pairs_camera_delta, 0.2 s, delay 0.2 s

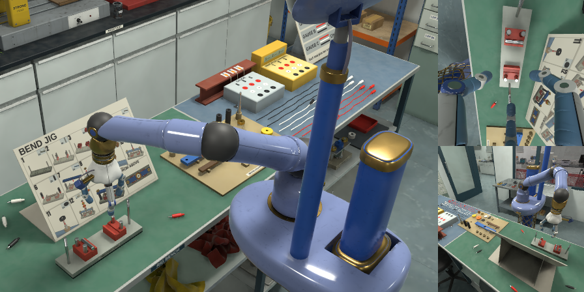R -317 153 1569, -7 81 59, -42 -56 72, 76, tips 0 -45 147, 39 22 147, -42 24 147. Base. Camera 1218, 5 -81 -58

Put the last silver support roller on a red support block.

position x=+85 y=-40 z=+73 rotation rx=+0.6 ry=-7.9 rz=-6.3 grip=-1 thumb thumb_x=+0 thumb_y=+0 thumb_z=+0 index index_x=+1 index_y=+0 index_z=+0 middle middle_x=+2 middle_y=-1 middle_z=+0 | base forward=+0 left=+0 turn_left=+0.0
